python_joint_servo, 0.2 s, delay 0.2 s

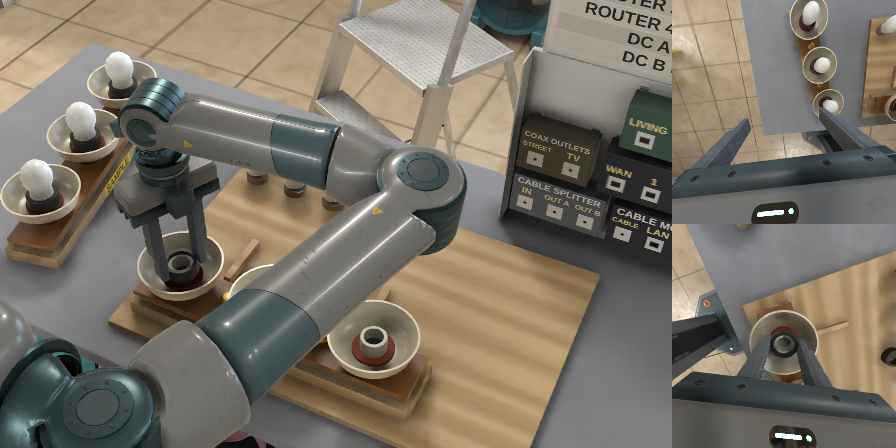R joints 92 24 -84 123 -85 95 -142, 457 -44 969, 0 0 -100, 88 -47 0, 48. L joints -28 135 37 90 129 -90 25, 564 410 1205, 0 0 -100, 0 -100 0, 128. Torso joints 664. Base. Camera -264 -633 1917, 65 31 -70, 43 -90 -1
right.servo_j([1.609, 0.412, -1.464, 2.141, -1.479, 1.652, -2.486])
right.gripper.move(0.048)
left.servo_j([-0.490, 2.358, 0.638, 1.567, 2.246, -1.564, 0.434])
left.gripper.move(0.128)
torso.move(0.664)
base.move(0.000, 0.000, 0.000)

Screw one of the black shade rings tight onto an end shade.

right.servo_j([1.689, 0.418, -1.556, 2.145, -1.451, 1.565, -1.500])
right.gripper.move(0.035)
